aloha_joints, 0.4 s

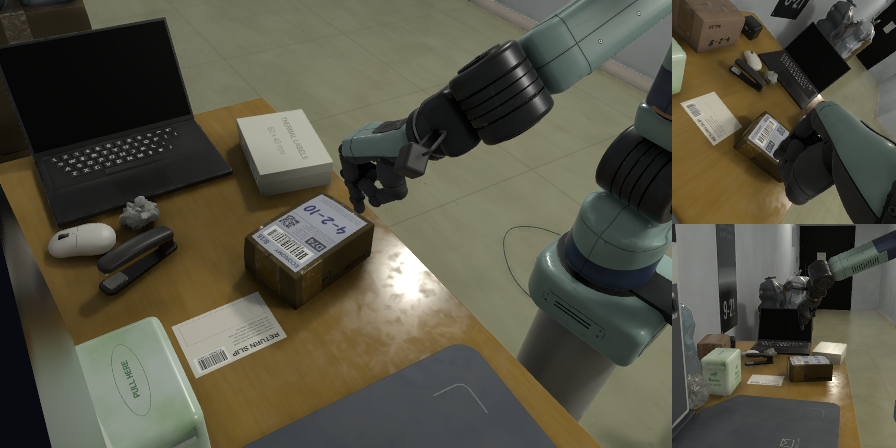R joints -83 6 -2 108 -46 58 90, 205 425 262, 8 2 -100, 97 23 8, 0, tips 21 44 80, 17 47 124, 6 44 74, -10 40 66, -22 39 60. Camera -165 808 712, 54 -50 -67, -65 -76 4
[-1.445, 0.099, -0.039, 1.876, -0.802, 1.014, 1.564, 0.00, 0.021, 0.044, 0.080, 0.017, 0.047, 0.124, 0.006, 0.044, 0.074, -0.010, 0.040, 0.066, -0.022, 0.039, 0.060]

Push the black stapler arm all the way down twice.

[-1.297, 0.271, -0.112, 1.831, -0.999, 0.523, 1.399, 0.00, 0.021, 0.044, 0.081, 0.017, 0.048, 0.124, 0.006, 0.044, 0.074, -0.010, 0.040, 0.066, -0.022, 0.038, 0.060]
